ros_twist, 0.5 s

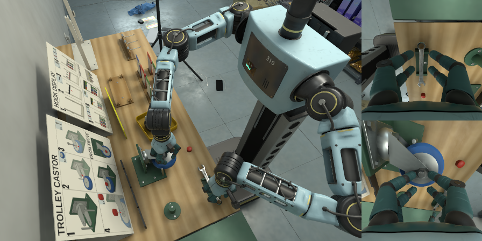R 497 63 903, -2 8 -100, -96 -27 0, 21, tips 18 -19 131, 19 19 131, -19 19 131, -19 -19 131. L 371 257 873, 0 0 -100, 100 0 0, 29, tips 19 22 131, 19 -23 131, -19 -23 131, -19 22 131. Base. Camera 596 440 1672, -23 -54 -81, -93 38 1

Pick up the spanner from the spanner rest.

right_twist: {linear: {x: -0.004, y: -0.002, z: -0.002}, angular: {x: 0.00, y: 0.00, z: 0.27}}
right_gripper: {position: 0.009}
right_thumb: {thumb_x: 0.000, thumb_y: 0.012, thumb_z: 0.000}
right_index: {index_x: 0.000, index_y: -0.014, index_z: -0.001}
right_middle: {middle_x: 0.000, middle_y: -0.014, middle_z: 0.000}
right_ring: {ring_x: 0.000, ring_y: 0.016, ring_z: 0.000}
left_twist: {linear: {x: 0.000, y: 0.000, z: 0.000}, angular: {x: 0.00, y: 0.00, z: 0.00}}
left_gripper: {position: 0.029}
left_thumb: {thumb_x: 0.000, thumb_y: 0.000, thumb_z: 0.000}
left_index: {index_x: 0.000, index_y: 0.000, index_z: 0.000}
left_middle: {middle_x: 0.000, middle_y: 0.000, middle_z: 0.000}
left_ring: {ring_x: 0.000, ring_y: 0.000, ring_z: 0.000}
cmd_vel: {linear: {x: 0.000, y: 0.000}, angular: {z: 0.000}}
